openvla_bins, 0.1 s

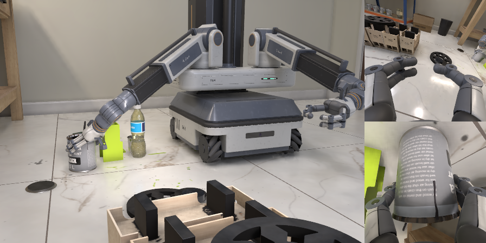R -403 105 1340, -59 57 57, -60 16 -78, 103, tips 0 -61 147, 12 59 147, -12 58 148. L 390 -6 978, -85 33 -41, -51 -32 80, 29, tips 0 24 129, 12 -22 131, -12 -23 131. Camera 454, 0 -98 -20

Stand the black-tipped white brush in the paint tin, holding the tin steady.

128 128 128 128 128 128 254 128 127 127 128 129 128 128 128 128 128 128 128 128 128 128 59 128 128 128 128 128 128 128 128 128
